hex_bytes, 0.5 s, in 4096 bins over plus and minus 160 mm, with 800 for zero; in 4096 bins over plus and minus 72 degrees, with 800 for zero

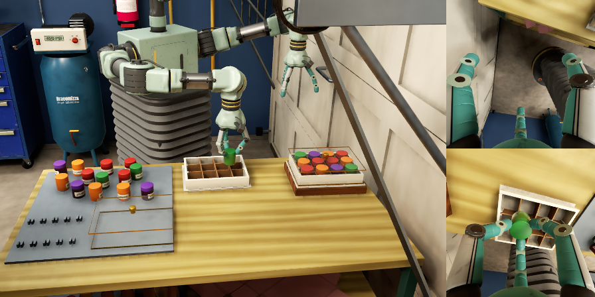R 25 647 1284, -1 100 0, -99 -1 17, 34, tips 0 -25 146, 22 12 146, -22 12 146. L 274 534 1588, 0 100 0, -62 0 -78, 142, tips 0 82 147, 71 -41 147, -71 -41 147. Base. Camera 769, 0 45 89, 100 0 0

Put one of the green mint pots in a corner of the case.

8027448D37F98058C8DD1800800800800800800800800800800800800800800800000800800800800800800800800800800800800
